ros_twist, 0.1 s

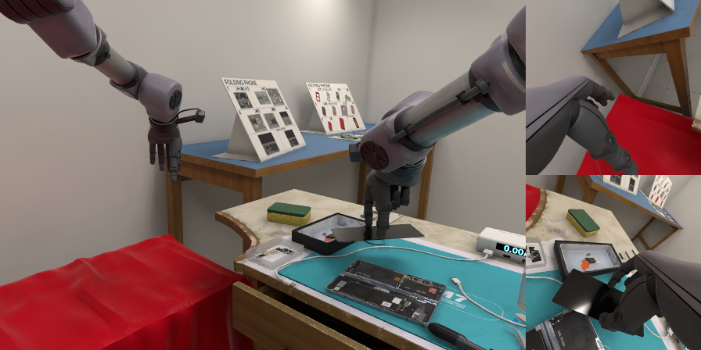R 249 -433 837, 0 1 -100, 96 -29 0, 27, tips 14 18 124, 23 76 126, 5 45 64, -12 42 56, -28 39 51. L 618 -70 864, 0 0 -100, -100 0 0, 96, tips 15 12 123, 26 -105 124, 5 -106 125, -16 -106 122, -40 -102 103. Base. Camera -324 -94 1077, 95 -21 -23, -21 -98 2

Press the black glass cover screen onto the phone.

right_twist: {linear: {x: -0.071, y: 0.012, z: -0.044}, angular: {x: -0.03, y: 0.00, z: -0.70}}
right_gripper: {position: 0.012}
right_thumb: {thumb_x: 0.000, thumb_y: 0.000, thumb_z: 0.000}
right_index: {index_x: 0.000, index_y: 0.000, index_z: 0.000}
right_middle: {middle_x: 0.000, middle_y: 0.000, middle_z: 0.000}
right_ring: {ring_x: 0.000, ring_y: 0.000, ring_z: 0.000}
right_little: {little_x: 0.000, little_y: 0.000, little_z: 0.000}
left_twist: {linear: {x: 0.000, y: 0.000, z: 0.000}, angular: {x: 0.00, y: 0.00, z: 0.00}}
left_gripper: {position: 0.096}
left_thumb: {thumb_x: 0.000, thumb_y: 0.000, thumb_z: 0.000}
left_index: {index_x: 0.000, index_y: 0.000, index_z: 0.000}
left_middle: {middle_x: 0.000, middle_y: 0.000, middle_z: 0.000}
left_ring: {ring_x: 0.000, ring_y: 0.000, ring_z: 0.000}
left_little: {little_x: 0.000, little_y: 0.000, little_z: 0.000}
cmd_vel: {linear: {x: 0.000, y: 0.000}, angular: {z: 0.00}}
